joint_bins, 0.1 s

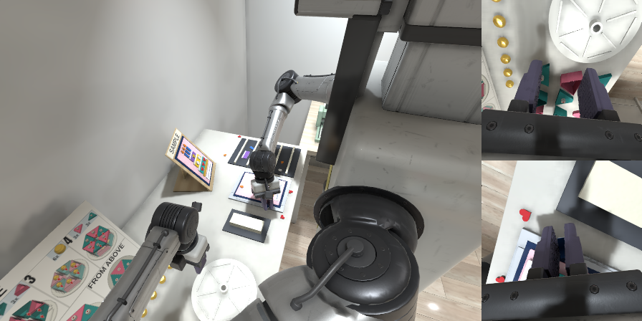R joints 67 47 -117 126 65 -50 -44, 259 -141 53, -23 30 -93, 79 61 0, 11. L joints 71 52 -92 133 69 -85 -4, 354 193 183, 0 0 -100, -100 -6 0, 44. Torso joints 588. Base. Camera 111 383 763, 32 -67 -67, -92 -40 -4

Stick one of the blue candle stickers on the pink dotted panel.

137 125 124 117 150 122 83 0 128 128 128 128 128 128 128 120 128 128 128 128
